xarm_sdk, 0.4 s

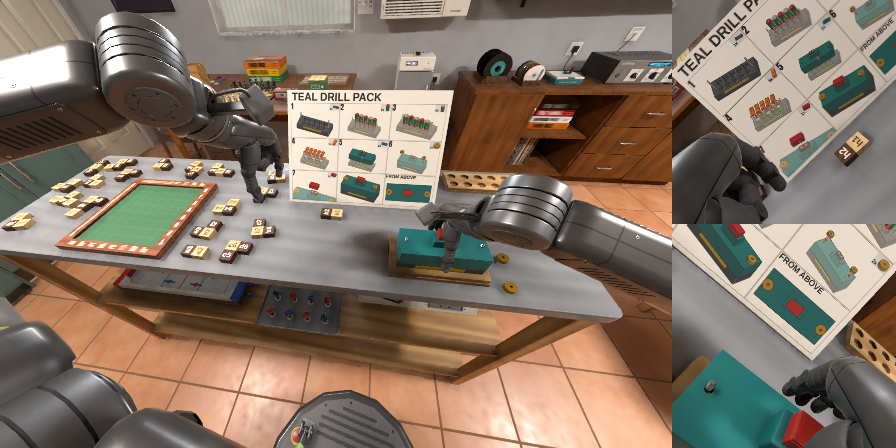R 479 -80 31, -1 1 -100, 97 23 0, 95, tips 15 -8 124, 21 102 126, 4 101 125, -13 102 121, -28 100 105. L 420 262 171, 0 0 -100, -100 0 0, 39, tips 15 -9 124, 15 -84 125, 7 -43 74, -10 -40 66, -22 -39 60. Base. Head 18 40. Camera 133 27 419, 64 24 -73, 31 -95 -4
right.set_servo_cartesian([479.4, -79.5, 31.0, -179.8, -0.4, 103.1])
right.set_gripper_position(839)
right.move_thumb(15.2, -8.2, 124.1)
right.move_index(21.1, 101.7, 125.6)
right.move_middle(4.4, 101.4, 125.5)
right.move_ring(-12.8, 101.9, 121.4)
right.move_little(-27.7, 99.7, 104.8)
left.set_servo_cartesian([420.5, 262.0, 170.9, 179.9, 0.0, -90.1])
left.set_gripper_position(344)
left.move_thumb(14.9, -9.5, 124.5)
left.move_index(15.0, -83.5, 125.2)
left.move_middle(6.6, -43.1, 73.6)
left.move_ring(-10.2, -40.1, 65.8)
left.move_little(-21.6, -38.6, 59.8)
base.move(0.0, 0.0, 0.0)
head.move(18.0, 40.1)

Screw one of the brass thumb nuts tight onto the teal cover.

right.set_servo_cartesian([479.1, -79.9, 40.1, -179.8, -0.4, 103.1])
right.move_thumb(15.3, -8.2, 124.1)
right.move_index(21.0, 101.5, 125.6)
right.move_middle(4.5, 101.2, 125.4)
right.move_ring(-12.7, 102.1, 121.4)
right.move_little(-28.1, 101.0, 104.2)
left.set_servo_cartesian([420.5, 262.0, 170.9, 179.9, 0.1, -90.1])
left.set_gripper_position(347)
left.move_thumb(14.9, -9.9, 124.5)
left.move_index(15.0, -82.9, 125.2)
left.move_middle(6.6, -43.6, 73.4)
left.move_ring(-10.3, -40.1, 65.7)
left.move_little(-21.4, -38.6, 59.9)
base.move(0.1, 0.0, 0.0)
